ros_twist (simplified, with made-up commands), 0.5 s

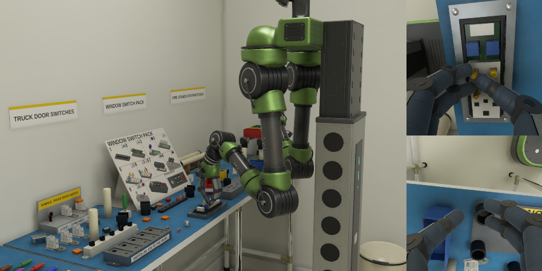R 300 -519 95, 0 1 -100, -21 98 1, 24, tips 0 -21 146, 12 20 147, -12 20 147. L 338 101 40, -8 7 -99, 98 -15 -9, 0, tips 0 10 145, 12 -11 147, -12 -5 145. Base. Camera -423 1545 545, 47 -87 -16, -88 -48 -1

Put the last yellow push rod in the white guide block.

right_twist: {linear: {x: 0.000, y: 0.000, z: 0.000}, angular: {x: 0.00, y: 0.00, z: 0.00}}
right_gripper: {position: 0.024}
right_thumb: {thumb_x: 0.000, thumb_y: 0.000, thumb_z: 0.000}
right_index: {index_x: 0.000, index_y: 0.000, index_z: 0.000}
right_middle: {middle_x: 0.000, middle_y: 0.000, middle_z: 0.000}
left_twist: {linear: {x: 0.000, y: 0.000, z: 0.000}, angular: {x: 0.00, y: 0.00, z: 0.00}}
left_gripper: {position: 0.015}
left_thumb: {thumb_x: 0.000, thumb_y: 0.013, thumb_z: 0.000}
left_index: {index_x: 0.000, index_y: -0.007, index_z: 0.001}
left_middle: {middle_x: 0.000, middle_y: -0.016, middle_z: 0.002}
cmd_vel: {linear: {x: 0.000, y: 0.000}, angular: {z: 0.000}}
